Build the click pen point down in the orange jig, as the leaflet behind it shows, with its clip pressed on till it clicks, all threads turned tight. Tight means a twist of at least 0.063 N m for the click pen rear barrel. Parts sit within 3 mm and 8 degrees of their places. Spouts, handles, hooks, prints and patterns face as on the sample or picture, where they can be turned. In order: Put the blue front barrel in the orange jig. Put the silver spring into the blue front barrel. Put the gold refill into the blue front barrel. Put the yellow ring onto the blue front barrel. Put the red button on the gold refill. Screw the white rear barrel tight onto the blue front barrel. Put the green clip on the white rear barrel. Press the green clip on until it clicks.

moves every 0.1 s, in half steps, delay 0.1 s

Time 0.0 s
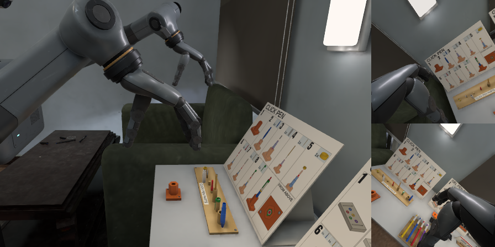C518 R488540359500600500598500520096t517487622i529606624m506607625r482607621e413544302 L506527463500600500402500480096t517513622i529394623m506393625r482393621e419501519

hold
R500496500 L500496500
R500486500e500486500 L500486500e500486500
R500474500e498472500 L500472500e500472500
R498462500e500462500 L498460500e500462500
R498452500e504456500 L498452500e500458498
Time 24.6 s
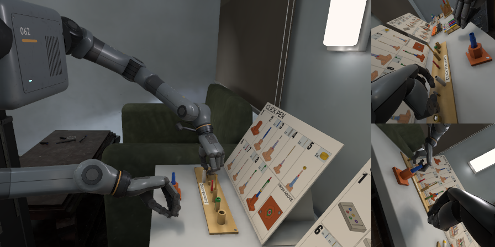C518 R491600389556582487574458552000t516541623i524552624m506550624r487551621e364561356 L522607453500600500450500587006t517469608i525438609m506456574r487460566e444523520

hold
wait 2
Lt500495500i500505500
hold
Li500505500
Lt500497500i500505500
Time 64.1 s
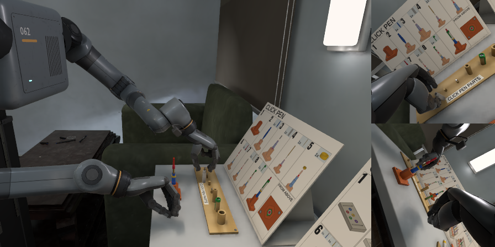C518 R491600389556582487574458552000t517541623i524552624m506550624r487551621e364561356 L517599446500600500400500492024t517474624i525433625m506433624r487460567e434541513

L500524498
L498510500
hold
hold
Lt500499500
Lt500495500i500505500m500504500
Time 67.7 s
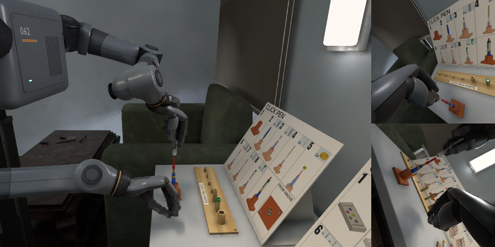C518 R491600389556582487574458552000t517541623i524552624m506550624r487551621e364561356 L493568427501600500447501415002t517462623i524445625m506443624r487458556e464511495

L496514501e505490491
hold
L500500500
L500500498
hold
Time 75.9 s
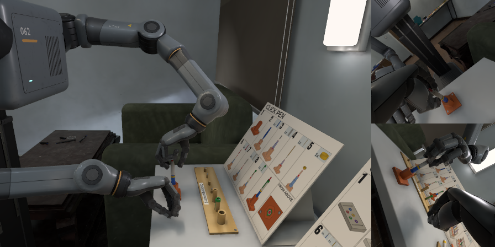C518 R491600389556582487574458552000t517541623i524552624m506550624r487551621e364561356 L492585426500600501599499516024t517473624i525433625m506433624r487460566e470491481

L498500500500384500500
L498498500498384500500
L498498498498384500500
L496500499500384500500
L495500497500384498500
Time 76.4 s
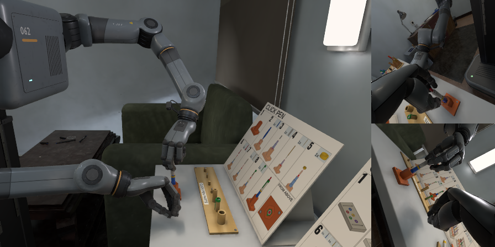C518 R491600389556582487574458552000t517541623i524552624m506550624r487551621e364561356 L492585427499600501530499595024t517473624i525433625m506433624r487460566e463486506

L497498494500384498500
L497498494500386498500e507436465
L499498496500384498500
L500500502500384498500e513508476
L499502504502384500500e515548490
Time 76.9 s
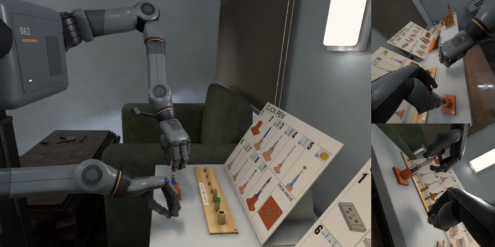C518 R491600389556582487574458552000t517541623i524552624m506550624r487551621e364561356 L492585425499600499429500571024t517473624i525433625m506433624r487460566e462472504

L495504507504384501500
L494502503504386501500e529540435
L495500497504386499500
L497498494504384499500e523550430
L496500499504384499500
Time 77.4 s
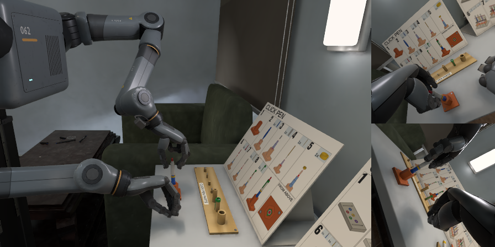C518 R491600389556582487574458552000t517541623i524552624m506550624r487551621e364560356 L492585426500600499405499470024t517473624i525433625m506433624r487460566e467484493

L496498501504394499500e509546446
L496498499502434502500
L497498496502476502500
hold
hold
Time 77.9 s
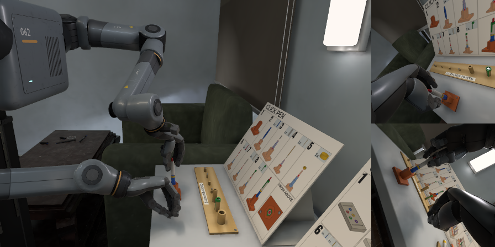C518 R491600389556582487574458552000t517541623i524552624m506550624r487551621e364561356 L491585426499600500450500413024t517473624i525433625m506433624r487460566e469494483

L500500500500504498500t500497500i500503500m500502500
Ri500498499 L500500500500506498500t500494500i500505500m500504500
L500498500500508500500m500504500
L500498500500508500500t500495500i500505500m500505500
Ri500498500 L500500500500506500500t500495500i500505500m500505500
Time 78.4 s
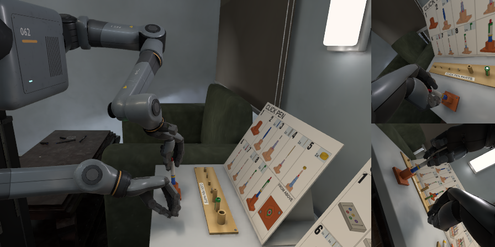C518 R491600389556582487574458552000t517541623i524552624m506550624r487551621e364561356 L491585426500600500447500415015t517469624i525437625m506436624r487460566e469494483

L500500500500506500500t500495500i500505500m500505500
L500500500500506500500t500495500i499505500m500505500
Ri500497499 L498500500500514500500t500499500i500501500m500505500
L500502500500552500500m500505500
L500502502500592500500t501494498i500505498m500501499e494454543
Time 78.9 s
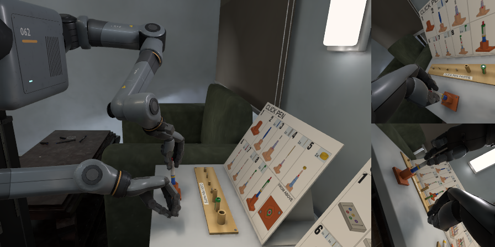C518 R491600389556582487574458552000t517541623i524552625m506550624r487551621e364561356 L491585426500600500440500420005t517464624i525441625m506443625r487460566e469493484

L500500502498612500500t501488496i499507498m500501498r500500498
L500498500498616500500t501484495i499509497m500502498r500500497e479450570
L498498500498616500500t501486495m500504498e473454570
L498498500498616500500r500500497
L498498500498616498500t501488496r500500497e464488576
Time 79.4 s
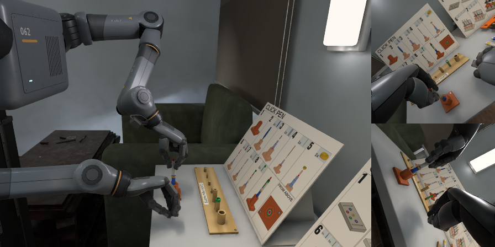C518 R491601389556582487574458552000t517541623i524552625m506550624r487551621e364561356 L492585426500600501400500506002t517461623i525442625m506444624r487460564e465481499

L500498500498616498500
L502498502498616500500r500500497
L502496502498616500500
L502498502498616500500
L502498500498616500500r500499498e518516471
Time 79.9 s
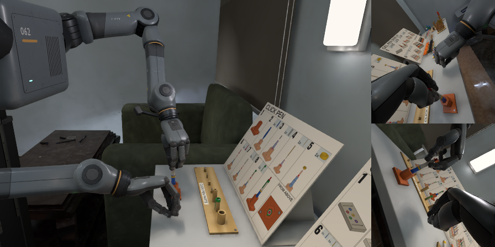C518 R491600389556582487574458552000t517541623i524552625m506550624r487551621e364561356 L491585426501600501459499591002t517462623i525442625m506444624r487460559e460477510

L502496500498616502500
L502498502500616502500
L502498500500614500500i499509497r500499499
L502498498500614500500
L501498496500616502500
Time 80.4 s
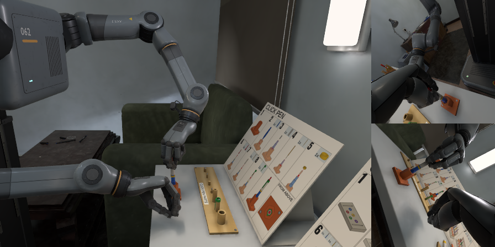C518 R491600389556582487574458552000t517541623i524552625m506550624r487551621e364561356 L492585427501600500562499578002t517461623i524442625m506444624r487459557e466483496

L501498496500614502500
L502498498500614500500
L502498498500616500500
Ri500498499 L501500496502616500500
L499500496502616500500e493490438
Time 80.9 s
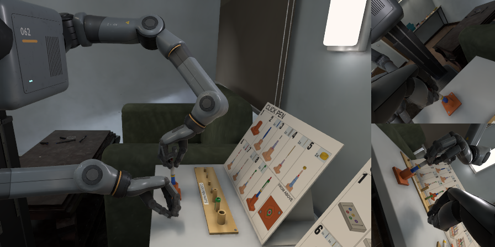C518 R491600389556582487574458552000t517541623i524552625m506550624r487551621e364561356 L492585427500600499598500482002t517461623i524442625m506444624r487458557e470488471

L500500498500616500500
L502500498500606500500
L500498498500568500500
hold
Lt500490497m500503498r500499499
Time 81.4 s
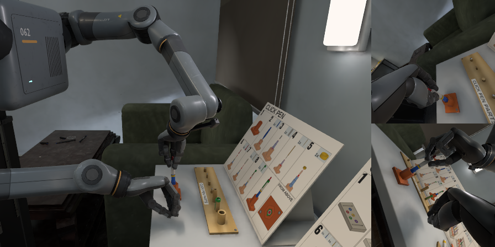C518 R491600389556582487574458552000t517541623i524552625m506550624r487551621e364561356 L493585427500600500543500410002t517461623i524442625m506444624r487458557e468482459

Lt500492498i499508498m500503499
hold
L500500498
Lt501491497i499507497
hold
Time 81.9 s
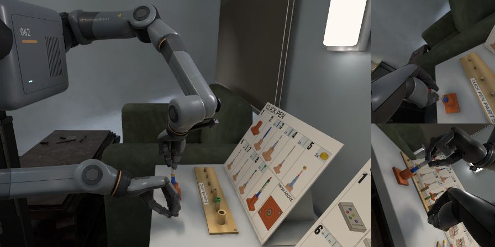C518 R491600389556582487574458552000t517541623i524552625m506550624r487551621e364561356 L493585426500600500542500409002t516462624i524443625m506444624r486457556e468482459

hold
hold
Ri500497499
hold
Lt500496499i500503499m500501499
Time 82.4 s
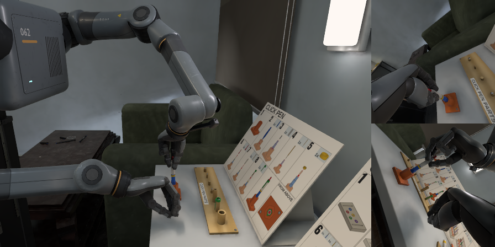C518 R491600389556582487574458552000t517541623i524552625m506550624r487551621e364561356 L493585426500600500542500409002t516462624i524442625m506444624r486457556e468482459

L500500500500496500500t500500501i500501500m500501500
L500500500500494500500t500501500i500499500m500499500
L500500500500494500500t500501500i500499500m500498500
L498500500500494500500t500502499i500498500m500497500
Ri500498499 L498500500500494500500t500503500i500497500m500497500
L500500500500468500500t500509499i501492499m500491500r500501504
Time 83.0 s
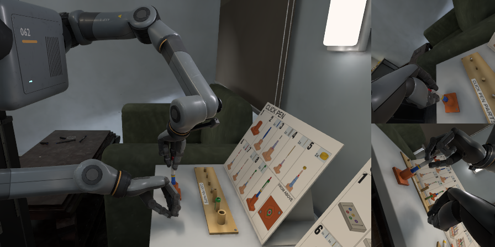C518 R491600389556582487574458552000t517541623i524552625m506550624r487551621e364561356 L493585426500600500547500411007t516465624i525440625m506442624r486457556e468483459

L500498502500424500500r500503506
L500498502500396500500r500503507
Ri500497499 L502500502500386500500i500499500r500501506
L500500502500384500500t501501500r500500504e506514570
L500500502500384500500r500499503
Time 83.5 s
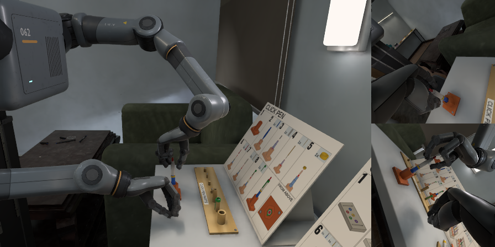C518 R491601389556582487574458552000t517541623i524552624m506550624r487551621e364561356 L492585426500600500593500463024t516473623i525433624m506433624r487460564e470490469

L498498502500384500500
L498498502500384500500r500500501
L500498500500384500500
L498500500498384500500e471474597
L498500500498384498500
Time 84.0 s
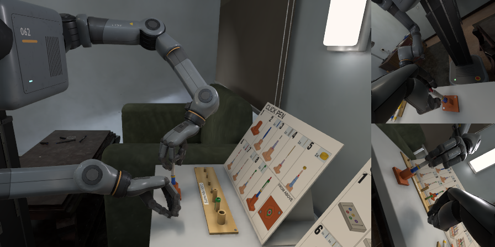C518 R491601389556582487574458552000t517541623i524552624m506550624r487551621e364561356 L492585427500600501576499566024t517474623i525433624m506433624r487460567e467488493

L498500500500384498500
L498500498500386500500
L498498498500386500500
L497498496500384498500
L499498496500384498500
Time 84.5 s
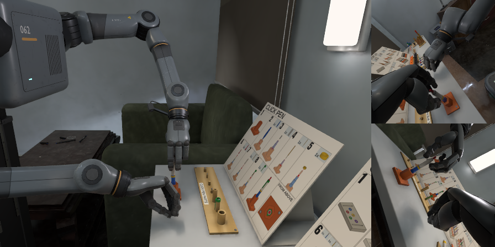C518 R491600389556582487574458552000t517541623i524552624m506550624r487551621e364560356 L492585427499600501477499597024t517474623i525433624m506433624r487460567e460479509

L500500498500384498500e509496479
L500502502502384498500e510546497
L495504507504384501500
L497500505504384501500
L498500498504386499500e530548437
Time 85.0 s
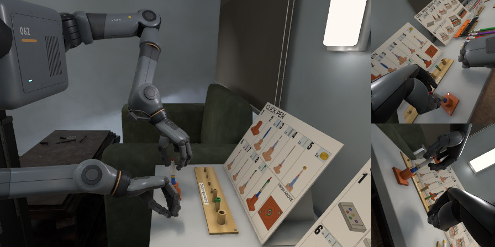C518 R491600389556582487574458552000t517541623i524552624m506550624r487551621e364561356 L492585427499600499403499523024t517474623i525433624m506433624r487460567e463481504

L497500496504386499500e528550427
L498500498504384499500
L498498500504386499500e512554440
L496498501502412500500
L496498499502456500500
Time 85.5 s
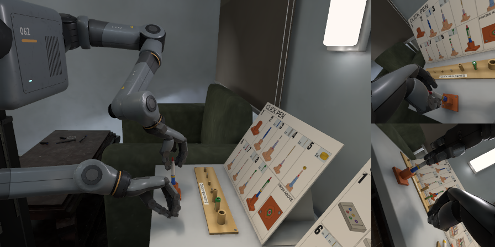C518 R491600389556582487574458552000t517541623i524552624m506550624r487551621e364561356 L492585427500600499434499425024t517474623i525433624m506433624r487460567e469495488

hold
hold
hold
L502500500500504500500t500496500i500504500m500505500
L502500500500506500500
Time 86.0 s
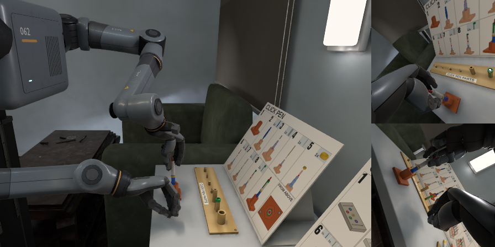C518 R491600389556582487574458552000t517541623i524552624m506550624r487551621e364561356 L492585427500600500450500413024t517474623i525433624m506433624r487460567e469498485

L500500500500506500500i500504500m500505500
L500498500500508500500t500497500i500504500m500505500
L500498500500508500500t500497500i500504500m500505500
L500500500500506500500t500497500i500504500m500505500
L498500498500506500500t500497500i500505500m500505500
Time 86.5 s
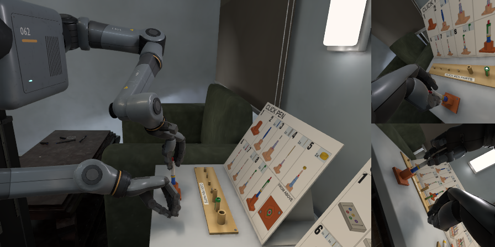C518 R491600389556582487574458552000t517541623i524552624m506550624r487551621e364561356 L492585427500600500445500417012t517469623i525439625m506441625r487460567e469497486

L498500498500514500500t500497500i500505500m500505500e501486504
L500500500500552500500t500497500i500505500m500505500
L502500502500592500500t500499500i500501500m500501500e494456543
L500500502500612498500t500494498i500502498m500502498r500500499
L498500500498616498500t500489496i500505497m500503497r500500497e479448568
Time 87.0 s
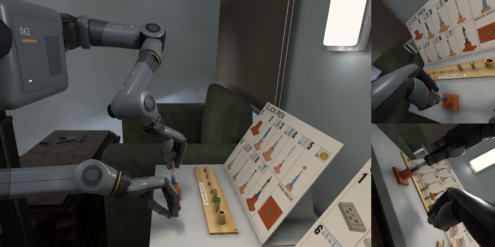C518 R491600389556582487574458552000t517541623i524552624m506550624r487551621e364561356 L492585427500600500417500444005t517467624i524444625m506447625r487460567e468491491

L498500500498616500500t500488496i500506497m500505497
L500498500498616500500i499507498r500500497e467460569
L500498500498616500500r500500497
L500498500498618500500r500500497e475472540
L500498500498616500500r500500497
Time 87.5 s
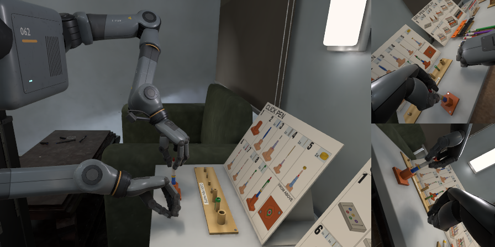C518 R491600389556582487574458552000t517541623i524552624m506550624r487551621e364561356 L492585426500600501412500548002t517464623i524444624m506446624r487460563e461480508

L500498500498616500500
L500500502498616500500r500499497
L502498502498616500500
L502498500498616500500
L502500500500614500500r500499499
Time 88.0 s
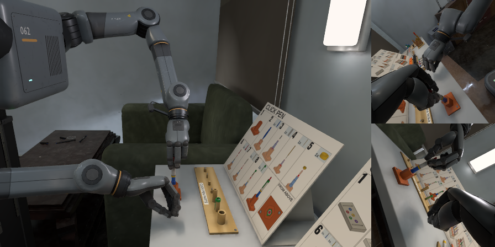C518 R491600389556582487574458552000t517541623i524552624m506550624r487551621e364561356 L492585427501600500502500600002t517464623i524444624m506447624r487459558e462478506

L502500498500614502500
L502500498500616502500
L502500498500616500500
L501500496500616500500e516534411
L501500496500616500500
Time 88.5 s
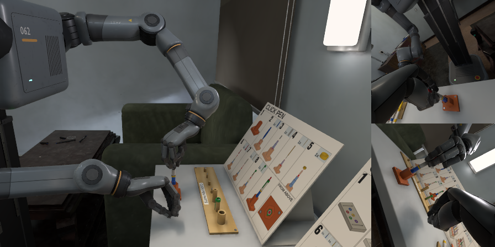C518 R491600389556582487574458552000t517541623i524552624m506550624r487551621e364561356 L492586427500600500589500545002t517464623i524444624m506447624r487458557e469485485

L501500496502616500500
L501500496502614500500
L499500496500616500500
L500500498500616500500e493480450
L500502498500608500500e495482477
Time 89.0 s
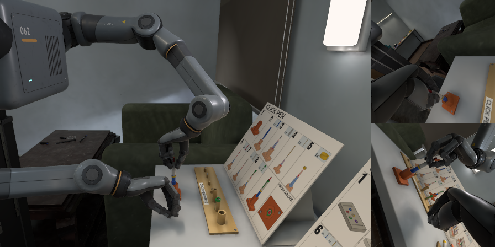C518 R491600389556582487574458552000t517541623i524552624m506550624r487551621e364561356 L493586426500600500581500442002t517464623i524444624m506447624r487458557e469487464

L499500496500568500500
hold
hold
hold
L500500498500498498500t500495499i500503499m500502499
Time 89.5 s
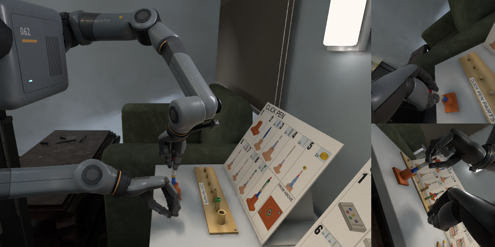C518 R491600389556582487574458552000t517541623i524552624m506550624r487551621e364561356 L493586426499600500542500409002t517464623i524444624m506447624r487458557e469484460

L500500500500494498500t501500500i500501500m500501500
L500500500500494500500t500501500i500499500m500499500
L500500500500494500500t500501500i500498500m500498500
L500500498500492500500t500502500i500498500m500497500
L500500500500484500500t500503500i500497500m500497500
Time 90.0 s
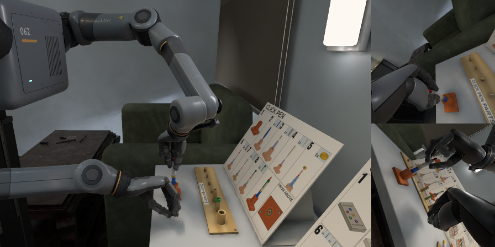C518 R491600389556582487574458552000t517541623i524552624m506550624r487551621e364561356 L493586426500600500546500411006t518466623i524442625m506445624r487458557e469485460

L500500500500448500500t499508500i501491500m500488500r500501503
L500500500500408500500r500501505
L500500502500388500500t499504500m500493500r500501505
L501500504500386500500r500501506
L500498502500386500500
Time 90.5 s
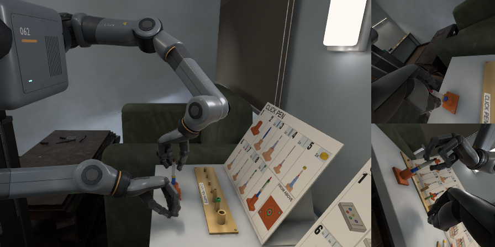C518 R491600389556582487574458552000t517541623i524552624m506550624r487551621e364561356 L493586426501600501589500453024t517474623i525433625m506433624r487459562e470491468

L498498500498384500500r500500503
L498500502498384500500
L498500502498384500500r500500501
L500498500498384500500e474480601
L498498500500384500500
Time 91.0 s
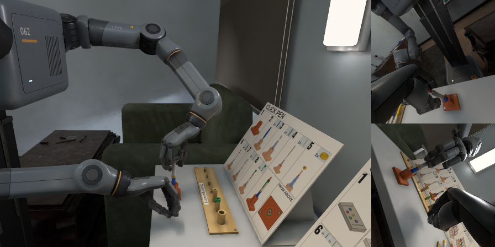C518 R491600389556582487574458552000t517541623i524552624m506550624r487551621e364561356 L493586426500600501582499557024t516474623i525433625m506433624r487460566e468492493

L498500500500384500500
L498500498500384500500
L498498498500384500500
L497498496498386498500
L497498494498384498500
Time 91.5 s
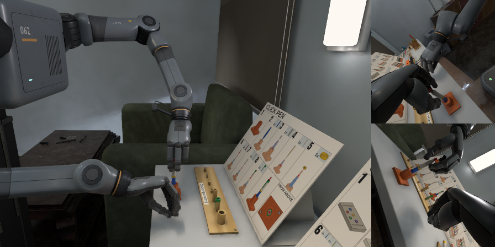C518 R491600389556582487574458552000t517541623i524552624m506550624r487551621e364560356 L493586426499600501487499599024t516474623i525433625m506433624r487460567e460482510

L497498496500384500500e517436435
L502500502502384498500e515490460
L499504506504384499500e514546488
L495504507504386501500
L495502507504384501500
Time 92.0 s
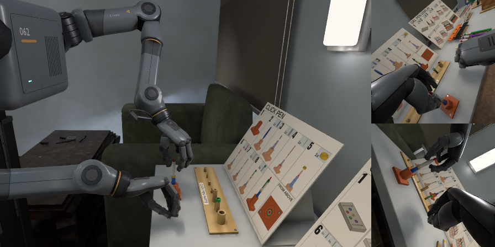C518 R491600389556582487574458552000t517541623i524552624m506550624r487551621e364561356 L493585425500600499406500534024t516474623i525433625m506433624r487460567e464475501

L496500501504386499500e525544434
L497500496504386499500
L497500496504384499500e515550433
L496500501502392502500
L496498499502432500500
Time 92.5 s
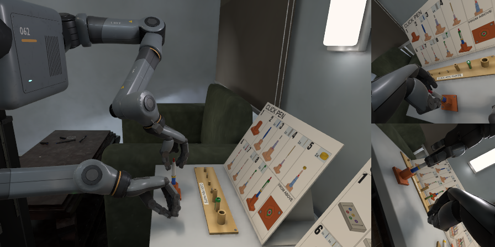C518 R491601389556582487574458552000t517541623i524552624m506550624r487551621e364561356 L493585426500600499426499432024t516474623i525433625m506433624r487460567e469489486

hold
L498498500502498500500
L498500500
Lt500498500i500503500m500502500
L500500500500504500500t500496500i499506500m500504500
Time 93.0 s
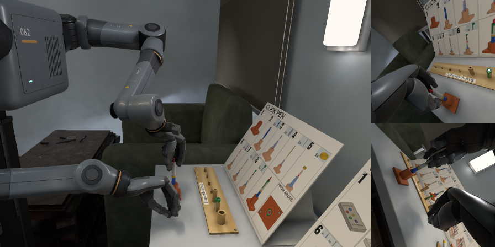C518 R491600389556582487574458552000t517541623i524552624m506550624r487551621e364561356 L492585426500600500450500413024t516474623i525433625m506433624r487460567e470493482

L500500500500506500500m500504501
L500500500500506500500t500496500i499506499m500504500
L500500500500506500500i499506500m500505500
L500498500500508500500t500497501m500506500
L500498500500508500500t500497500i500505500m500505500
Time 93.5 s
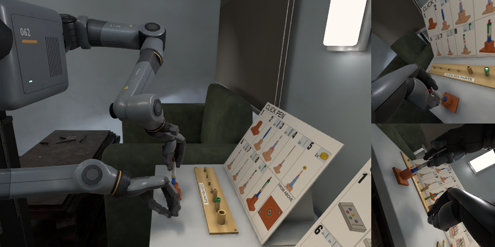C518 R491600389556582487574458552000t517541623i524552624m506550624r487551621e364561356 L492585426500600500446500416012t517469623i525441625m506439625r487460567e470493482

L500500500500506500500t500496500i499506500m500505500
L500500500500514500500t500499500i500502500m500506500
L500500500500552500500t501497499i500503499m500501499e497476521
L500502500500592500500t501492497i500504497m500501498r500500498e494456541
L500500500498612500500t501487496i499506497m500502498r500500497
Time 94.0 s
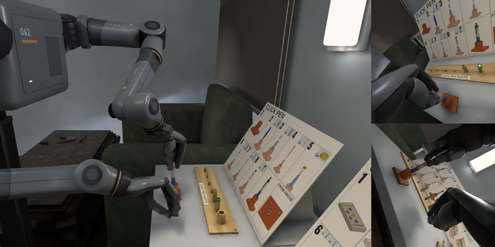C518 R491600389556582487574458552000t517541623i524552624m506550624r487551621e364561356 L493585426500600501430500429005t517468624i524445625m506446625r487460567e469490485

L498500502498614500500t501487496i499508497m500504498e481452565
L498498502498616498500r500500497
L498498500498616500500r500500497e467478581
L500498500498616500500r500500497
L500498500498616498500r500500497
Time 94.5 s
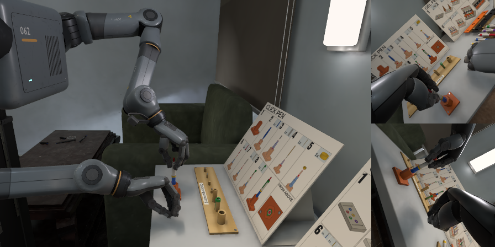C518 R491601389556582487574458552000t517541623i524552624m506550624r487551621e364561356 L492585426500600501404500527003t517464623i524445625m506446624r487460562e464479502

L500498502498616500500
L502498502498616500500r500499497
L502498502498616500500e507514491
L502500502498616500500
L502500502500616502500r500499499
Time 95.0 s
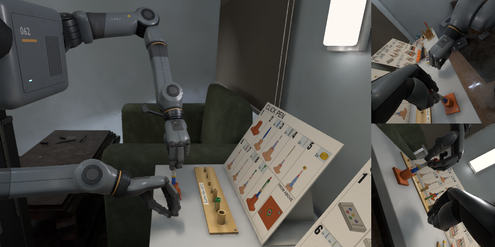C518 R491600389556582487574458552000t517541623i524552624m506550624r487551621e364561356 L492586426501600500480500598002t517465623i524445625m506446624r487459558e460478509

L502500500500614502500
L502500498500614502500
L502498498500616500500
L502498498498614500500e523520402
L502500498500614500500
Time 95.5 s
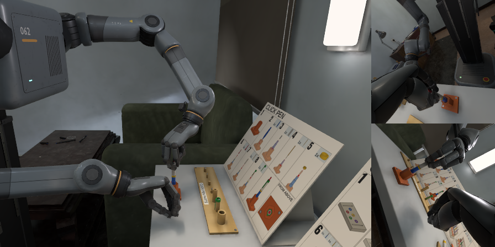C518 R491600389556582487574458552000t517541623i524552624m506550624r487551621e364561356 L492586427501600500578499563002t517464623i524445625m506446624r487458557e468486491

L501500496500616500500
L501500496502616500500
L501500496502616500500
L499500496500616500500
L500500498500614500500e493480450
